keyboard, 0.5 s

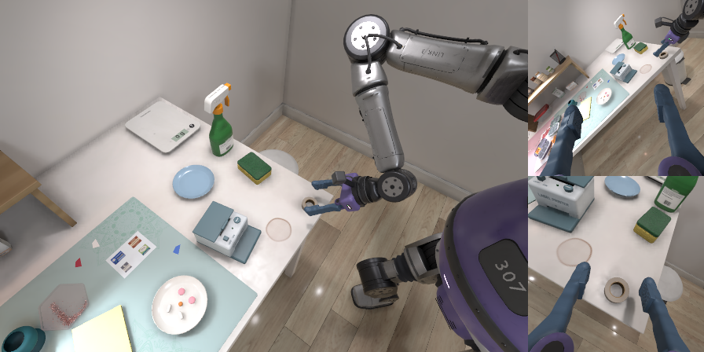R 147 626 389, -72 65 24, 32 1 95, 71. L 200 396 -41, -57 36 74, 82 34 47, 100. Camera 695, 2 81 59, 100 -2 0

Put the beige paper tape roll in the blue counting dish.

R> d12 f2 w5
